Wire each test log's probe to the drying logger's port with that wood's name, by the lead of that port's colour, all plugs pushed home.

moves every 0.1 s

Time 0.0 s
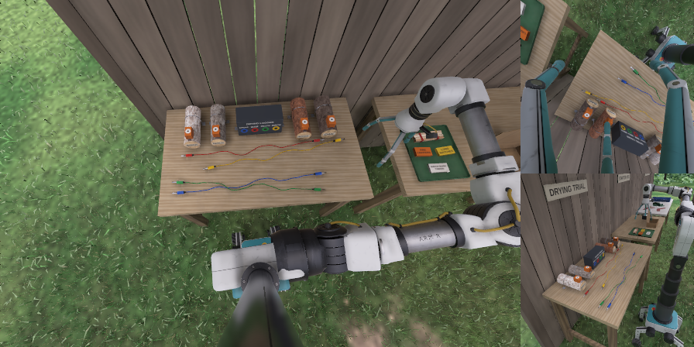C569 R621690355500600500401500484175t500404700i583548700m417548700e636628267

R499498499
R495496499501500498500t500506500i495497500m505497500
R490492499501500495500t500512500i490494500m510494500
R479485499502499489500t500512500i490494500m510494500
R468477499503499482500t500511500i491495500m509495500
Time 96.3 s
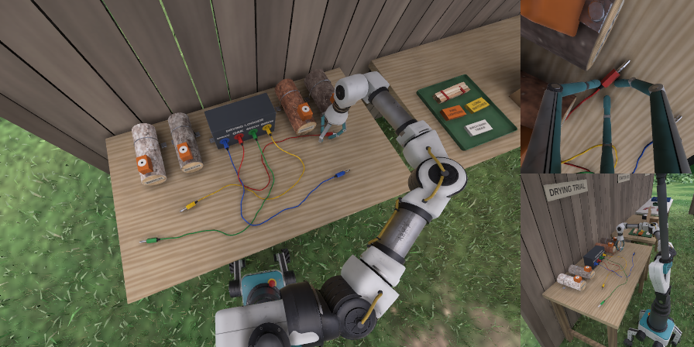C569 R570708373500600500536500407032t500478699i519512699m481511699e608628293

R508499477
R508499478
R506498480
R504495487i500499500
R500490495
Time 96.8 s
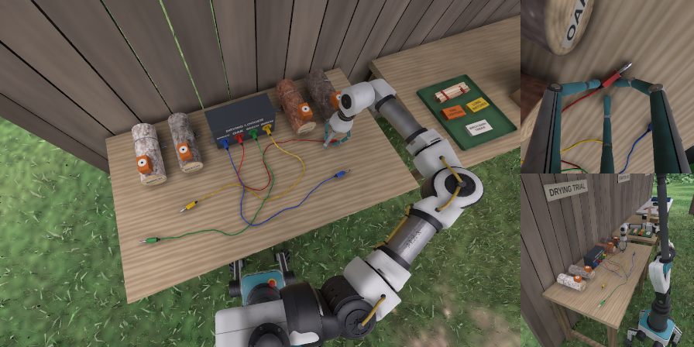C569 R573708366500600500536500407032t500478699i519511699m481511699e615628287

R499479500
R498468500
R498465499
R498468499
R499479499
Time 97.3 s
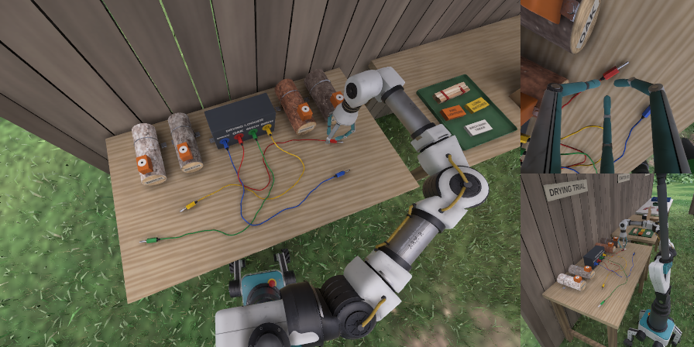C569 R572696366500600500536500407032t500478699i519511699m481511699e615624286

hold
hold
hold
hold
R497498498504505499500e503497495
R495498497509511498500
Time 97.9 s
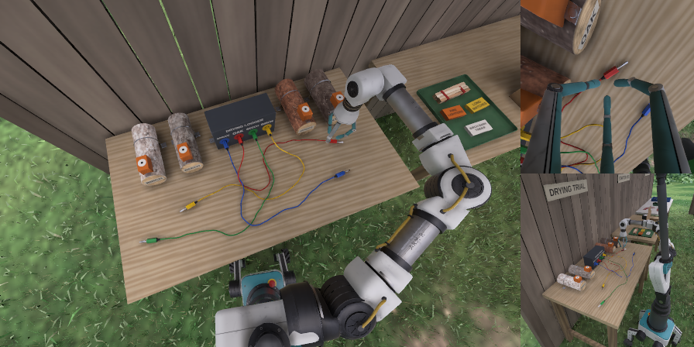C569 R572694366501600502533502406032t500478699i519511699m481511699e615623286

R492497496515517497500
R491496496518521497500
R489496496520523497500
R489497496520524497500
R488498496521524497500
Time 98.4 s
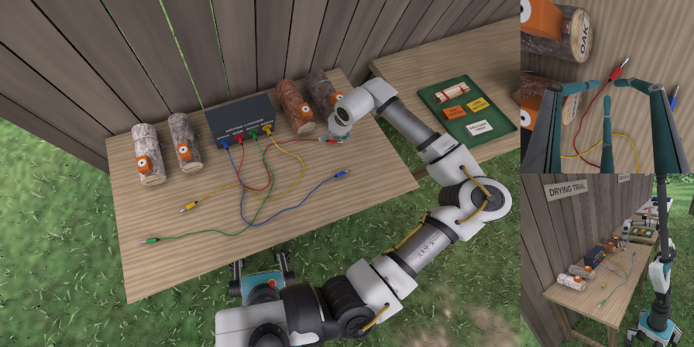C569 R569693367511595528502528404032t500478699i519511699m481511699e620620279

R488500497520524497500
R486504499520524497500
R485508502520524497500e487498514
R483512503520524497500e481500521
R483514504520524497500e472499528
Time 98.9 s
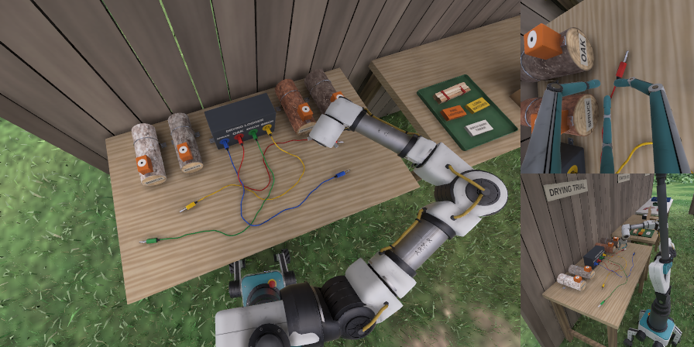C569 R565695368527584547474554420032t500478699i519511699m481511699e616618282

R482515504520523497500
R483515504519521497500
R488515503514515498500
R494515502508509499500
R499514501
